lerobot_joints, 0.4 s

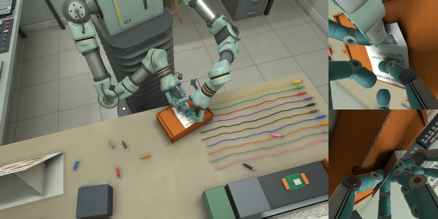R joints 34 11 -74 124 34 -137 120, 457 -3 94, 81 -1 -59, 59 0 81, 0, tips 0 -4 146, 6 6 144, -4 6 146. L joints 55 22 -57 88 107 -96 11, 514 2 91, -5 -54 -84, -34 80 -50, 9, tips 0 0 147, 16 -10 108, -16 -9 108. Torso joints 402. Base. Camera 875 -270 944, -45 20 -87, 51 86 -7
{"right_j1.pos": 34.2, "right_j2.pos": 11.4, "right_j3.pos": -74.2, "right_j4.pos": 123.9, "right_j5.pos": 34.4, "right_j6.pos": -136.6, "right_j7.pos": 120.5, "right_grip.pos": 0, "right_thumb_x.pos": 0.0, "right_thumb_y.pos": -4.3, "right_thumb_z.pos": 146.1, "right_index_x.pos": 5.6, "right_index_y.pos": 5.7, "right_index_z.pos": 144.4, "right_middle_x.pos": -4.2, "right_middle_y.pos": 5.7, "right_middle_z.pos": 145.6, "left_j1.pos": 54.7, "left_j2.pos": 21.9, "left_j3.pos": -56.6, "left_j4.pos": 88.1, "left_j5.pos": 107.2, "left_j6.pos": -95.9, "left_j7.pos": 11.0, "left_grip.pos": 6, "left_thumb_x.pos": 0.0, "left_thumb_y.pos": -0.1, "left_thumb_z.pos": 147.0, "left_index_x.pos": 16.0, "left_index_y.pos": -9.5, "left_index_z.pos": 108.1, "left_middle_x.pos": -16.2, "left_middle_y.pos": -9.1, "left_middle_z.pos": 108.1, "t1.pos": 401.6, "forward.pos": 0.0, "left.pos": 0.0, "turn_left.pos": 0.0}

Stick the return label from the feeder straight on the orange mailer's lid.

{"right_j1.pos": 34.2, "right_j2.pos": 11.4, "right_j3.pos": -74.2, "right_j4.pos": 123.8, "right_j5.pos": 34.5, "right_j6.pos": -136.7, "right_j7.pos": 120.4, "right_grip.pos": 31, "right_thumb_x.pos": 0.0, "right_thumb_y.pos": 26.6, "right_thumb_z.pos": 122.1, "right_index_x.pos": -26.2, "right_index_y.pos": -15.4, "right_index_z.pos": 111.5, "right_middle_x.pos": 28.7, "right_middle_y.pos": -16.5, "right_middle_z.pos": 109.6, "left_j1.pos": 52.6, "left_j2.pos": 22.2, "left_j3.pos": -56.2, "left_j4.pos": 86.8, "left_j5.pos": 105.6, "left_j6.pos": -94.6, "left_j7.pos": 8.0, "left_grip.pos": 6, "left_thumb_x.pos": 0.0, "left_thumb_y.pos": -0.2, "left_thumb_z.pos": 147.0, "left_index_x.pos": 16.1, "left_index_y.pos": -9.6, "left_index_z.pos": 108.0, "left_middle_x.pos": -16.3, "left_middle_y.pos": -9.2, "left_middle_z.pos": 108.1, "t1.pos": 401.6, "forward.pos": 0.0, "left.pos": -0.1, "turn_left.pos": 0.0}
